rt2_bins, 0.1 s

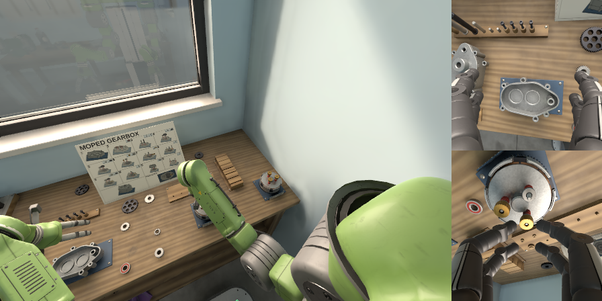R 508 -107 110, 27 -14 -95, 46 89 0, 26, tips 18 -21 147, 18 21 146, -18 20 146, -18 -20 146. L 511 394 165, 40 14 -91, 3 -99 -15, 126, tips 18 74 147, 18 -74 147, -18 -74 147, -18 74 147. Base. Camera 106 -32 781, 64 -28 -72, -41 -91 0

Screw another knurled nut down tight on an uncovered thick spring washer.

0 128 130 127 129 134 163 202 128 128 128 128 128 128 128 128 128 128 128 128 128 128 128 128 128 128 0 128 128 128 128 128 128 128 128 128 128 128 128 128 128 128
